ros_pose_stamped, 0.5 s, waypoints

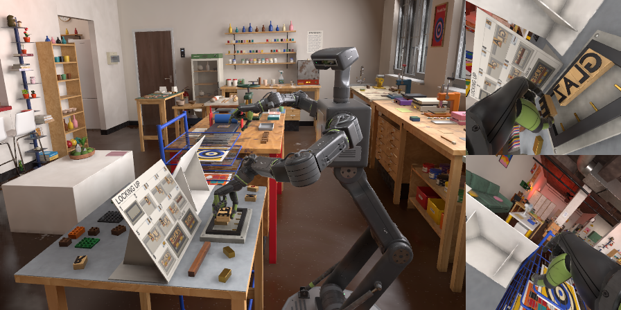R 471 -227 319, 50 7 -86, 86 5 51, 37, tips 15 11 124, 15 82 126, 6 44 74, -10 40 66, -22 40 59. L 489 283 71, 5 38 -93, -100 8 -3, 29, tips 15 -17 124, 15 -76 126, 7 -45 63, -10 -42 56, -22 -42 51. Base. Camera 333 1561 657, 9 -96 -26, -100 -8 -2
right_pose: {position: {x: 0.4713, y: -0.2269, z: 0.3186}, orientation: {x: 0.657, y: 0.706, z: 0.203, w: 0.166}}
right_gripper: {position: 0.0366}
right_thumb: {thumb_x: 0.0148, thumb_y: 0.0114, thumb_z: 0.1244}
right_index: {index_x: 0.0147, index_y: 0.0823, index_z: 0.1256}
right_middle: {middle_x: 0.0064, middle_y: 0.0437, middle_z: 0.0739}
right_ring: {ring_x: -0.0101, ring_y: 0.0400, ring_z: 0.0662}
right_little: {little_x: -0.0216, little_y: 0.0395, little_z: 0.0592}
left_pose: {position: {x: 0.4893, y: 0.2830, z: 0.0713}, orientation: {x: -0.669, y: 0.718, z: 0.121, w: 0.150}}
left_gripper: {position: 0.0290}
left_thumb: {thumb_x: 0.0150, thumb_y: -0.0166, thumb_z: 0.1242}
left_index: {index_x: 0.0152, index_y: -0.0759, index_z: 0.1256}
left_middle: {middle_x: 0.0066, middle_y: -0.0451, middle_z: 0.0628}
left_ring: {ring_x: -0.0103, ring_y: -0.0419, ring_z: 0.0561}
left_little: {little_x: -0.0220, little_y: -0.0421, little_z: 0.0507}
base: {forward: 0.0000, left: 0.0000, turn_left: 0.000}

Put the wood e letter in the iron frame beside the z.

right_pose: {position: {x: 0.4711, y: -0.2269, z: 0.3186}, orientation: {x: 0.657, y: 0.706, z: 0.203, w: 0.167}}
right_gripper: {position: 0.0368}
right_thumb: {thumb_x: 0.0148, thumb_y: 0.0119, thumb_z: 0.1244}
right_index: {index_x: 0.0150, index_y: 0.0831, index_z: 0.1255}
right_middle: {middle_x: 0.0064, middle_y: 0.0437, middle_z: 0.0740}
right_little: {little_x: -0.0210, little_y: 0.0397, little_z: 0.0587}
left_pose: {position: {x: 0.4864, y: 0.2769, z: 0.0491}, orientation: {x: -0.672, y: 0.716, z: 0.122, w: 0.145}}
left_gripper: {position: 0.0137}
left_thumb: {thumb_x: 0.0160, thumb_y: -0.0345, thumb_z: 0.1211}
left_index: {index_x: 0.0169, index_y: -0.0583, index_z: 0.1225}
left_middle: {middle_x: 0.0066, middle_y: -0.0444, middle_z: 0.0625}
left_ring: {ring_x: -0.0105, ring_y: -0.0421, ring_z: 0.0560}
left_little: {little_x: -0.0216, little_y: -0.0421, little_z: 0.0506}
